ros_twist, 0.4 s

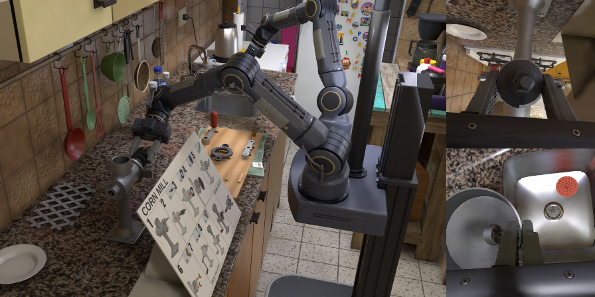R 477 -525 208, 50 7 -86, 1 -100 -8, 4. L 593 318 177, 2 87 -50, -100 1 -3, 47. Base. Camera 68 1459 853, 21 -86 -46, -97 -25 3

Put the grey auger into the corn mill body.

right_twist: {linear: {x: 0.000, y: 0.001, z: 0.000}, angular: {x: 0.00, y: 0.00, z: 0.00}}
right_gripper: {position: 0.000}
left_twist: {linear: {x: 0.000, y: 0.033, z: 0.000}, angular: {x: 0.00, y: 0.00, z: 0.00}}
left_gripper: {position: 0.034}
cmd_vel: {linear: {x: 0.000, y: 0.000}, angular: {z: 0.000}}
